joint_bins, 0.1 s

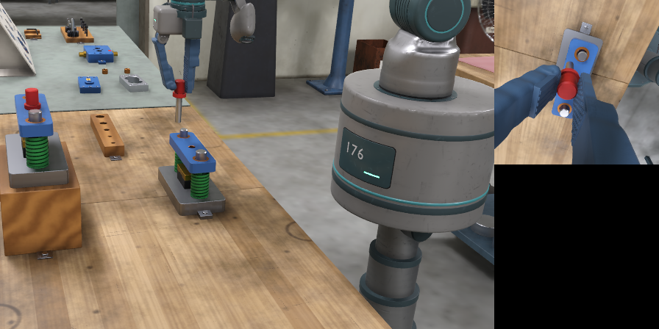R joints 23 26 113 0 40 -95, 483 -194 209, 0 -1 -100, -95 30 0, 19. Torso joints 296. Base. Camera 1160 839 561, -59 -72 -38, -79 61 7

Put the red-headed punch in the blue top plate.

123 129 132 128 123 133 0 128 128 128 128
